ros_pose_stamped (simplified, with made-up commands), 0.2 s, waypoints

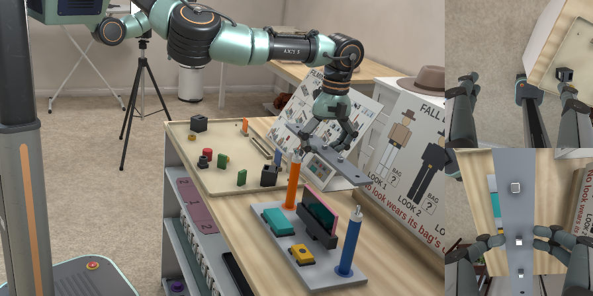R 402 -679 220, 1 0 -100, 95 -32 1, 39, tips 0 -28 129, 12 28 130, -12 28 130. L 566 183 218, 0 0 -100, 0 -100 0, 126, tips 0 75 145, 12 -74 147, -12 -74 147. Base. Camera -392 -1278 643, 58 71 -41, 79 -60 8
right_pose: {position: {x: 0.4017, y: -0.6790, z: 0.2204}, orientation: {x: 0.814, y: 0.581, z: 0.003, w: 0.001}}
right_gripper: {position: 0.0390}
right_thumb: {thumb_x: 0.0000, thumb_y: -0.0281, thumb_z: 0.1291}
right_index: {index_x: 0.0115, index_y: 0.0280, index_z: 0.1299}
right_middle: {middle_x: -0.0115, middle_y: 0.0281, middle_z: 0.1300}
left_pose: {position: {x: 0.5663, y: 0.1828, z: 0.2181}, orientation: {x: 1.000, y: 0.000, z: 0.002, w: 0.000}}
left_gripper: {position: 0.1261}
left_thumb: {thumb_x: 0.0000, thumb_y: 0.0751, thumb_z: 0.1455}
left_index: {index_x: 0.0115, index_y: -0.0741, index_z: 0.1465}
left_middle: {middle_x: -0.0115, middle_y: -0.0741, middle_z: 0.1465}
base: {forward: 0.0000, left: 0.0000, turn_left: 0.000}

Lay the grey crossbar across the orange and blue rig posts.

right_pose: {position: {x: 0.3854, y: -0.7050, z: 0.2047}, orientation: {x: 0.814, y: 0.581, z: 0.003, w: 0.005}}
right_gripper: {position: 0.0243}
right_thumb: {thumb_x: 0.0000, thumb_y: -0.0203, thumb_z: 0.1263}
right_index: {index_x: 0.0115, index_y: 0.0217, index_z: 0.1277}
right_middle: {middle_x: -0.0115, middle_y: 0.0222, middle_z: 0.1280}
left_pose: {position: {x: 0.5668, y: 0.1831, z: 0.2177}, orientation: {x: 1.000, y: 0.000, z: 0.002, w: 0.001}}
base: {forward: 0.0000, left: -0.0001, turn_left: 0.000}
